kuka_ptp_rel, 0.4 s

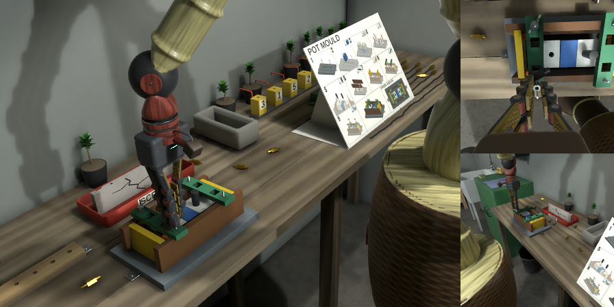R joints -21 17 31 93 0 38 42, 551 199 131, 0 0 -100, -36 -93 0, 11. Torso joints 247. Camera 144 901 693, 32 -81 -49, -94 -33 -7

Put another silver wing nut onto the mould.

PTP_REL {A1 0.12, A2 0.63, A3 0.19, A4 -0.36, A5 0.01, A6 -0.45, A7 -0.12}
GRIP(0.0)
